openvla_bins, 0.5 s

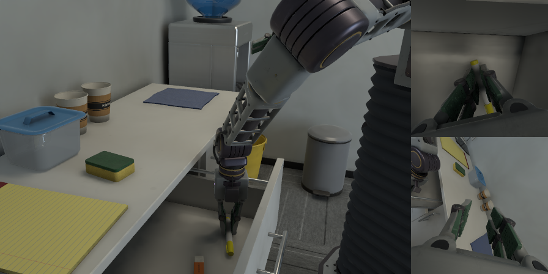R 158 -235 1046, -93 36 -9, -37 -86 34, 44. L 60 225 963, -3 93 38, 100 2 2, 14. Camera 1122, 2 -93 -37

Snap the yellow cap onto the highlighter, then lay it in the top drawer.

128 128 128 128 128 128 99 128 135 131 128 128 128 0
